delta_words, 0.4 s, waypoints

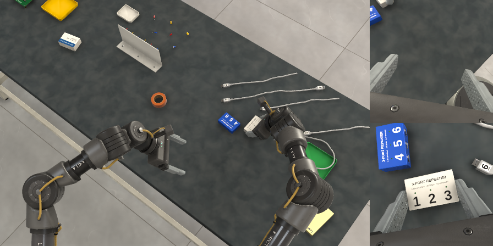R 121 1649 832, -39 85 36, 66 0 75, 69. L -135 1497 656, 65 76 -2, -3 0 -100, 96. Camera 1671, -7 89 46, 100 8 0

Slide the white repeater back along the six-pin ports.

R down 1 near 1 tipaway 0 open 26 L right 0 tipaway 0
